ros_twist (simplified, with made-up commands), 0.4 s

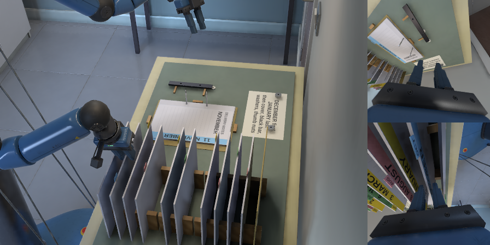R 399 -121 214, 19 30 -94, -97 18 -14, 22. L 595 482 245, 30 -36 -88, 76 65 0, 30. Base. Camera 651 -1073 1214, -6 73 -68, 100 3 -6

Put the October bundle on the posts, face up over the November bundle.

right_twist: {linear: {x: -0.001, y: -0.012, z: -0.050}, angular: {x: -0.10, y: 0.02, z: 0.00}}
right_gripper: {position: 0.022}
left_twist: {linear: {x: 0.000, y: 0.000, z: 0.000}, angular: {x: 0.00, y: 0.00, z: 0.00}}
left_gripper: {position: 0.030}
cmd_vel: {linear: {x: 0.000, y: 0.000}, angular: {z: 0.000}}
